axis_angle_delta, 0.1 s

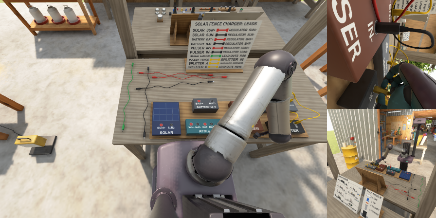R 301 -518 916, 0 -79 -62, 100 0 0, 3, tips 15 34 107, 18 60 106, 6 45 63, -10 43 56, -22 42 51. Base. Head 0 62. Camera 7 152 1643, 47 0 -88, 0 -100 0

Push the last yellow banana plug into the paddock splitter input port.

position: -0.2 -0.2 0.1; rotation: -0.26 0.73 -0.63 0.1; gripper: 1.3; thumb: 0.1 -0.9 0.2; index: -0.1 0.7 0.1; middle: 0.0 -0.1 0.5; ring: 0.0 -0.2 0.3; little: 0.0 -0.2 0.4
base: 0.0 0.0 0.0
